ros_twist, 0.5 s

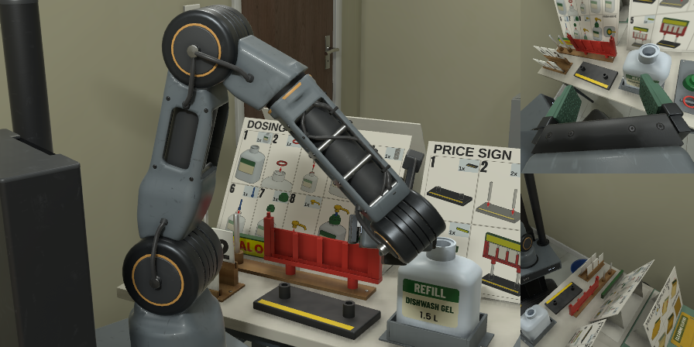R 354 -133 244, 59 70 -40, 75 -66 -7, 94. Camera -455 -869 663, 59 76 -29, 79 -62 -2

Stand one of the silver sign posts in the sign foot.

twist: {linear: {x: 0.012, y: 0.073, z: 0.012}, angular: {x: -0.05, y: 0.01, z: 0.02}}
gripper: {position: 0.049}
